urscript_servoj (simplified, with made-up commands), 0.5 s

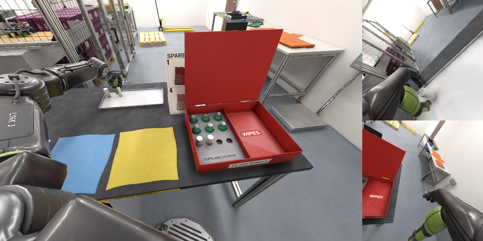R joints -12 132 41 79 119 -81 17, 454 -364 434, 0 0 -100, 100 0 0, 96, tips 15 -12 123, 21 106 124, 4 106 125, -13 107 122, -28 104 102. L joints 101 60 -119 53 82 -39 25, 605 611 57, 4 17 -99, -92 -39 -11, 42, tips 15 -19 124, 24 -76 125, 7 -75 125, -10 -41 66, -22 -39 60. Torso joints 365. Base. Head 20 46. Camera 98 28 485, 65 24 -72, 34 -94 0
right: servoj([-0.2085, 2.2995, 0.7234, 1.3726, 2.0738, -1.4204, 0.2943])
right: rq_move(0)
right: set_thumb([0.015, -0.012, 0.123])
right: set_index([0.021, 0.106, 0.124])
right: set_middle([0.004, 0.106, 0.125])
right: set_ring([-0.013, 0.107, 0.122])
right: set_little([-0.028, 0.104, 0.102])
left: servoj([1.7647, 1.0452, -2.0809, 0.9330, 1.4279, -0.6786, 0.4331])
left: rq_move(145)
left: set_thumb([0.015, -0.019, 0.124])
left: set_index([0.024, -0.076, 0.125])
left: set_middle([0.007, -0.075, 0.125])
left: set_ring([-0.010, -0.041, 0.066])
left: set_little([-0.022, -0.039, 0.060])
set_torso([0.365])
set_base([0.000, 0.000, 0.0000])
set_head([0.3484, 0.8011])

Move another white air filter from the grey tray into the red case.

left: rq_move(183)
left: set_thumb([0.015, -0.025, 0.124])
left: set_index([0.024, -0.068, 0.125])
left: set_middle([0.007, -0.065, 0.125])
left: set_ring([-0.010, -0.040, 0.065])
set_base([0.000, 0.000, 0.0001])
set_head([0.3459, 0.8008])
